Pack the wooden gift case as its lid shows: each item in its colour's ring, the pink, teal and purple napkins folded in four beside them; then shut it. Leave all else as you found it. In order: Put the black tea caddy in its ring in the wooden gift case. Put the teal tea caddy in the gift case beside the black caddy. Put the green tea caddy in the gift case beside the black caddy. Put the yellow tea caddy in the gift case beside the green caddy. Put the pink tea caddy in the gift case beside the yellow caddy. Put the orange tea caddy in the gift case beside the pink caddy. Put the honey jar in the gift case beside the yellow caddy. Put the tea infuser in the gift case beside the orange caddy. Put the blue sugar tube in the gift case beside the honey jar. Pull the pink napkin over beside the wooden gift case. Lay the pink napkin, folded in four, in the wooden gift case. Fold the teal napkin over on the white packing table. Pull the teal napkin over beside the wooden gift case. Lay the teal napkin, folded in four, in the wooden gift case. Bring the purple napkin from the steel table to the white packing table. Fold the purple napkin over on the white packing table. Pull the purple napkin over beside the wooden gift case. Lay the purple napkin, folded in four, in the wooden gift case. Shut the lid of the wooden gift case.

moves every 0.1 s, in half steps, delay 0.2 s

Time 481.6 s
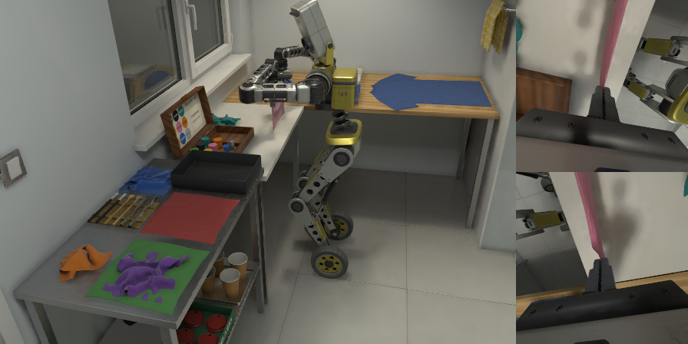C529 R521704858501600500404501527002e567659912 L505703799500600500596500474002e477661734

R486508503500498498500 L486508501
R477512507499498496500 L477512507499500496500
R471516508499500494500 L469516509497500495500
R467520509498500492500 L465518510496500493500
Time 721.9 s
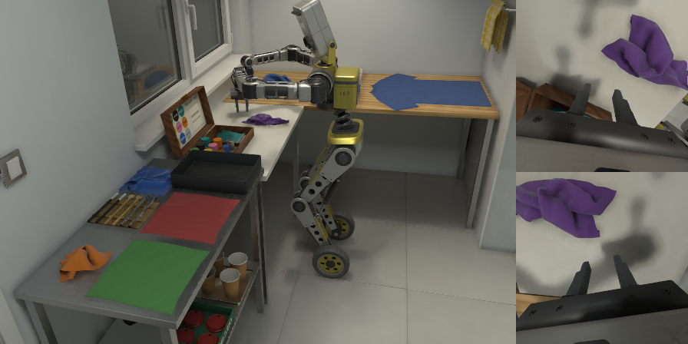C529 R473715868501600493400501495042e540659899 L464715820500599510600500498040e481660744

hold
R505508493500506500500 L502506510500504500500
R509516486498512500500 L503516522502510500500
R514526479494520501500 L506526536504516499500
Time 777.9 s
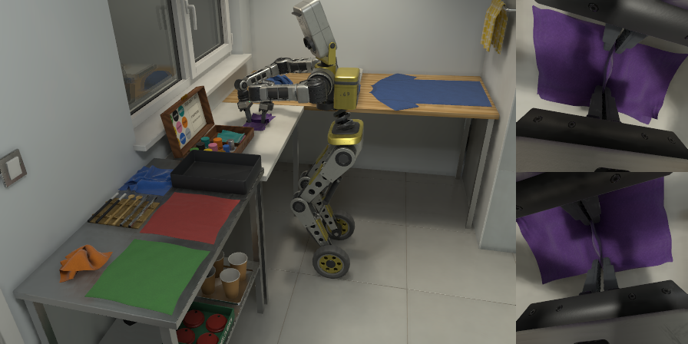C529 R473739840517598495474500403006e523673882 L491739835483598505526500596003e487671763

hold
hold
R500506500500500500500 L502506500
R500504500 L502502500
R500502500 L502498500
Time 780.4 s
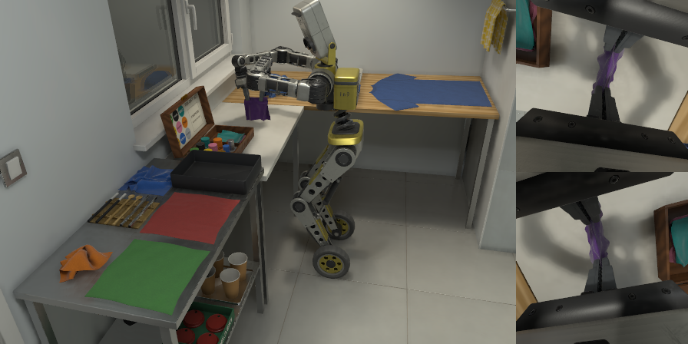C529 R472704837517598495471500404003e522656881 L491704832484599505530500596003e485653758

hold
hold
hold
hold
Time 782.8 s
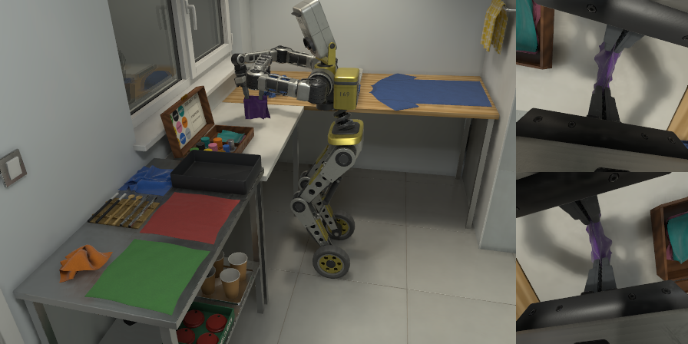C529 R471701837516598493466499406003e522655880 L489700830484599505534501594003e485652757

R489474488496516501500 L485472479497516503500
R489478488496516501500 L485480477497518503500
R489484486497518503500 L484486475496518501500
R489488486497520503500 L482488475496518501500
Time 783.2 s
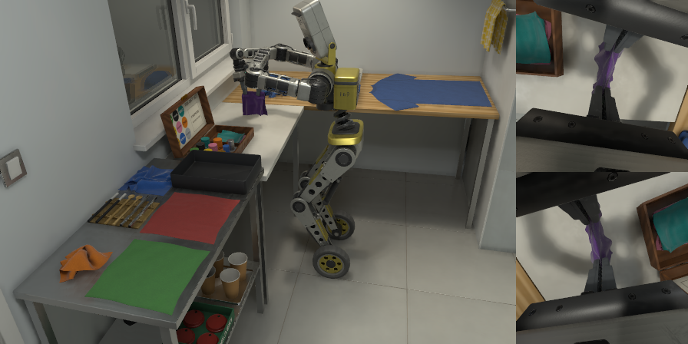C529 R469694834514598489455497411003e521653878 L486694825483598505545503589003e484649752

R486490485497520503500 L480490474496520501500
R484492483497522503500 L477490470497522503500e494492471
R484492481497524503500 L475492469495522503500e495490466
R484492481497524503500 L475494469495524503500
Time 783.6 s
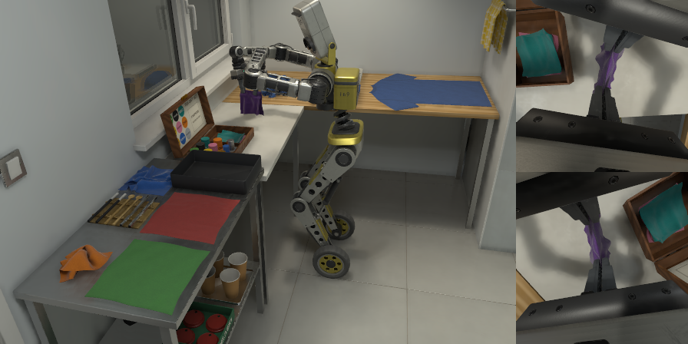C529 R466692830510598485442494419003e520652877 L482692819482598505558506581003e482648746

R483494479497524503500 L472494467497524503500
R483494479497524505500e496490493 L470492468497524503500
R481494480495524505500 L470494468495526503500
R481496480495524505500 L470496468495526505500
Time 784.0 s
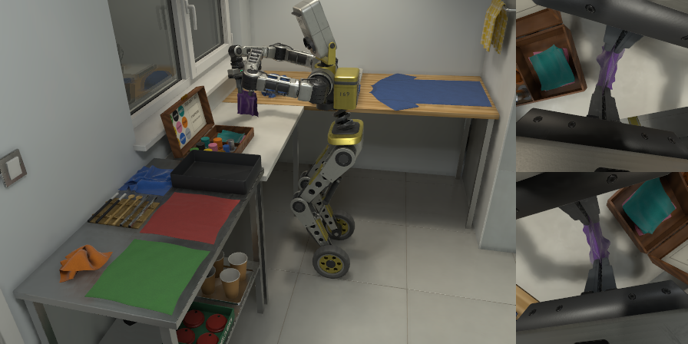C529 R463691826505598481428490431003e519651875 L476690812481598505572510569003e481648738

R481498478497524505500 L468498466497524505500
R480498476497524505500 L466498466497524505500
R481498478497524505500 L467498470497522505500
R481498480497524505500 L469498472497522505500
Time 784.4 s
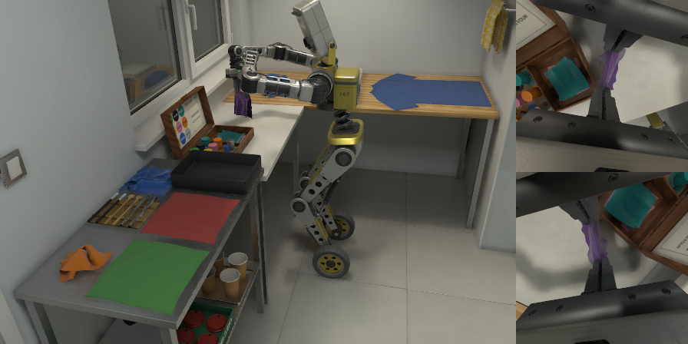C529 R458690821497597478417485446003e518650873 L469690805479597507583515553003e481648730

R481500478497522505500 L469500472497522505500
R481500478497520507500 L467500472497520507500
R481502478499520506500 L467500472497520507500
R481502478499520504500 L467502472497520505500
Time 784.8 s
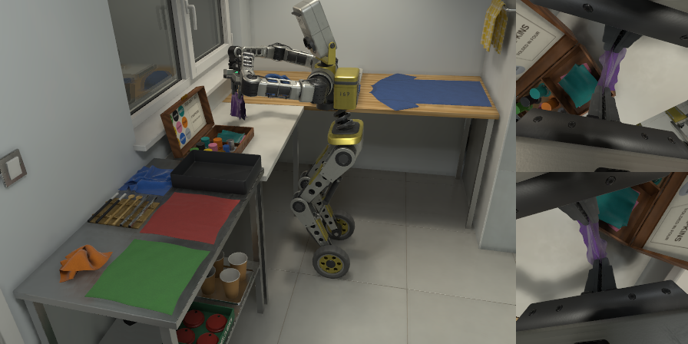C529 R454690816489597477410481462003e517650871 L462689798476597508590519539003e481649723

R479502478497520505500 L467502472499520504500
R479502478497520507500 L465502473499520506500
R479502478499520506500e491490479 L465502473499520506500
R476502476499520506500 L466504475499520506500
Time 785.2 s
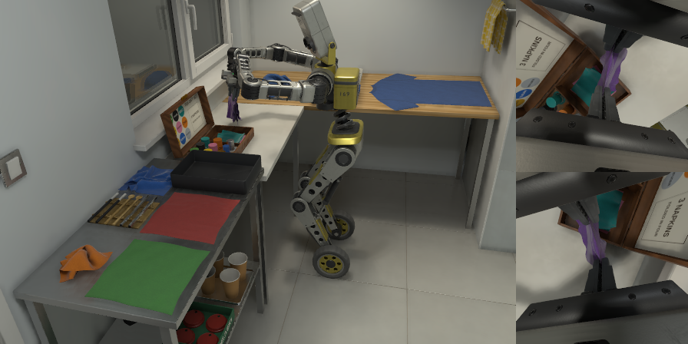C529 R450690811482596477406477476003e515650867 L454690792473596511594523524003e482651716

R476504476499520506500 L464504475499520506500
R477506478499520506500 L464504475499518506500e507502474
R476504476499518506500 L464504475499518506500e507500476
R476504476499518506500 L464506475499520506500
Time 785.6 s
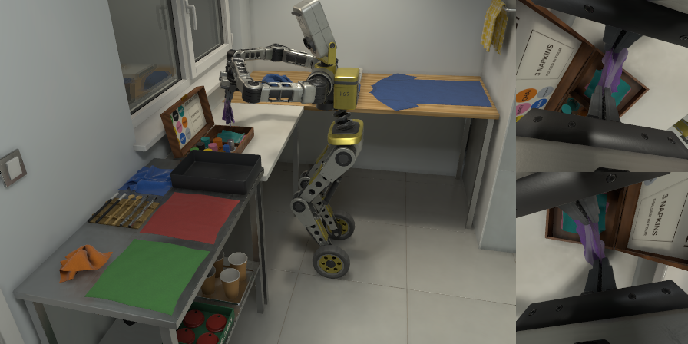C529 R444691805474595480404472491003e514649862 L446691787471595515596528509003e483653711

R476506476499518506500 L462506476499518506500
R475508477501518506500 L462506476499518506500
R474508475501518506500 L462508476499518506500
R474508475501518506500 L464510477501518506500
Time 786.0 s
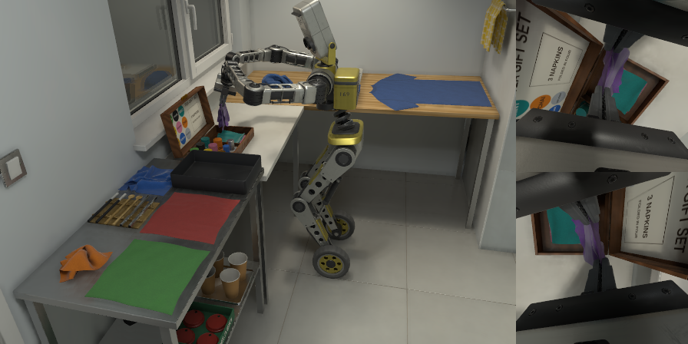C529 R439692800468593484405468505003e512649855 L438692781469593519595532495003e484654706

R473510477501518506500 L462508477501518506500
R472510475502518508500 L462510477501518506500
R472510475502518508500 L460512476501516506500
R475510477501516506500 L462510477501514506500
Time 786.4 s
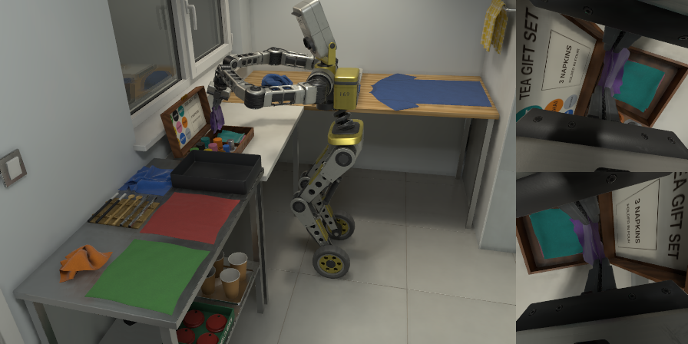C529 R433694795462592490408464517003e510650845 L430694776468592524592536482003e485657703

R485506487 L479506486501510504500
R495502497500502502500
hold
R500500500
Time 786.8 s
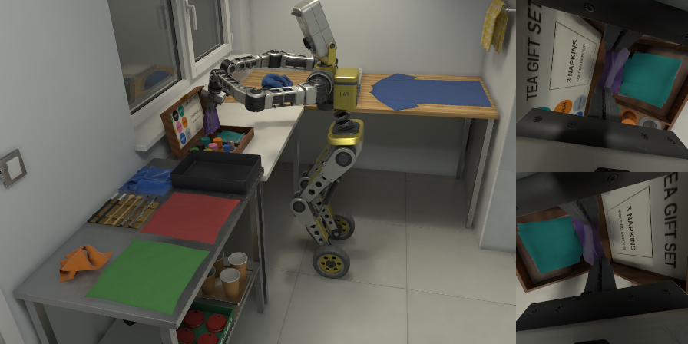C529 R429696791459591494411461524003e509651839 L425696773468591527589539476003e486659701

hold
hold
hold
hold
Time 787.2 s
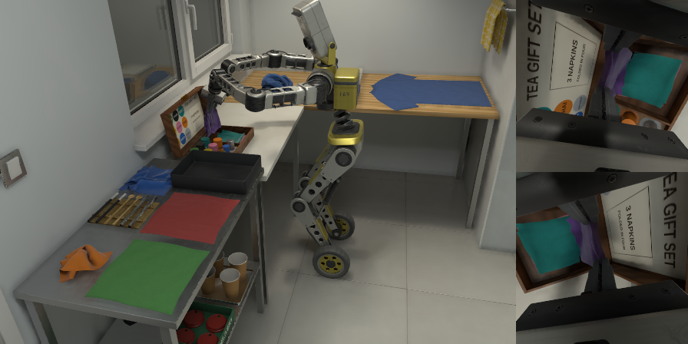C529 R429696791458591494411461524003e509651839 L425696773468591527589539476003e486659701

hold
hold
hold
hold
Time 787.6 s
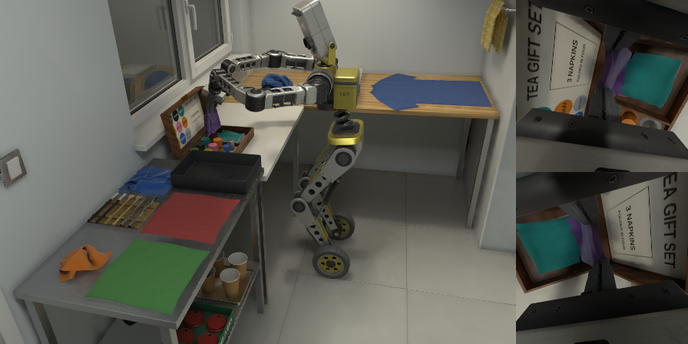C529 R429696791458591494411461523003e509651839 L425696773468591527589539476003e486659701

hold
hold
hold
hold
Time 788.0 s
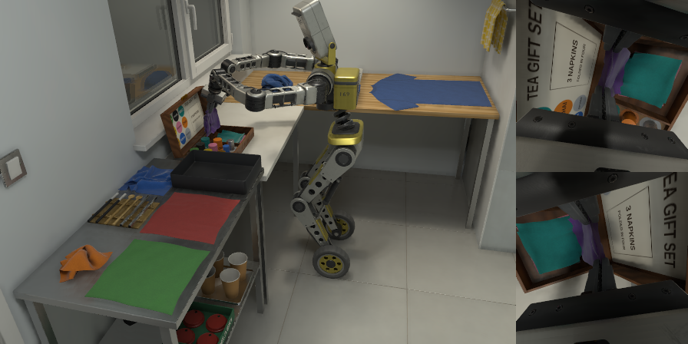C529 R429696791458591494411461523003e509651839 L425696773468591527589539476003e486659701

hold
hold
hold
hold
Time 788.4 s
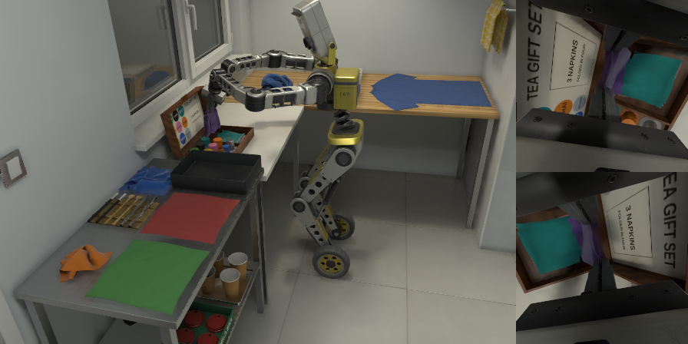C529 R429696791458591494411461523003e509651839 L425696773468591527589539476003e486659701

hold
hold
L498500500
hold
hold
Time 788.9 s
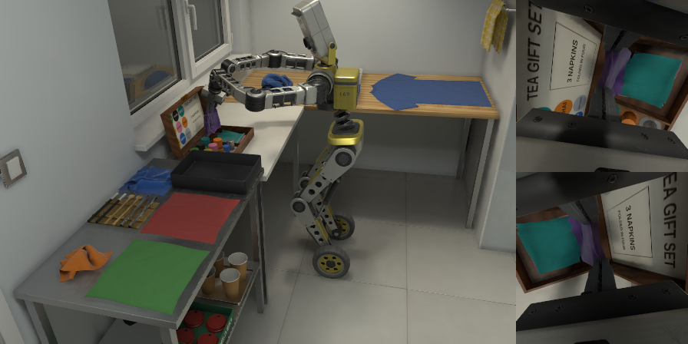C529 R429696791458591494411461523003e509651839 L425696773468591527589539476003e486659702

hold
hold
hold
hold
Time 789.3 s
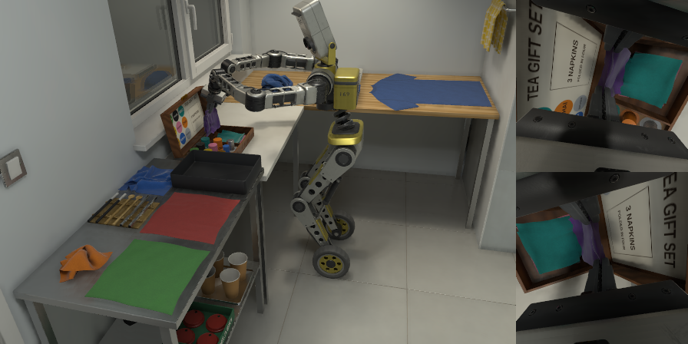C529 R429696791458591494411461523003e509651839 L425696773468591527589539476003e486659702

hold
R495508503 L495508503
R487518507 L489518505
R489522505 L489522505
R493518504 L493520504
R497516503 L497516503
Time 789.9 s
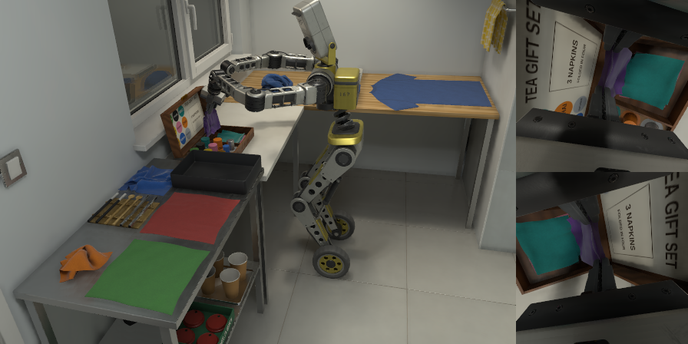C529 R428698792458591493411461524003e509653838 L423698774468591527589539476003e485660703

R500518500 L500516502
R506516499e500498508 L506514499
R512512497 L511514495
R520510496 L519512494
